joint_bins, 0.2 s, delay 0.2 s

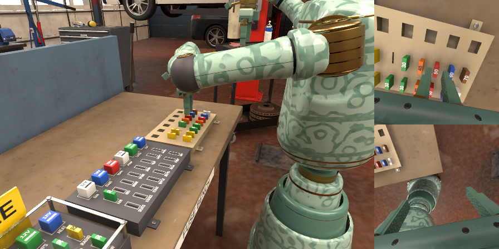R joints 142 61 -101 132 -98 119 -150, 331 -242 300, 0 0 -100, 0 -100 0, 110. L joints 87 13 -87 88 113 -109 110, 487 15 66, 0 0 -100, 0 -100 0, 20. Torso joints 289. Base. Camera 172 838 427, 33 -84 -43, -93 -36 -1

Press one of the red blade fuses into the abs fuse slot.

128 128 128 128 128 128 128 255 124 127 127 126 122 131 126 46 128 128 128 128
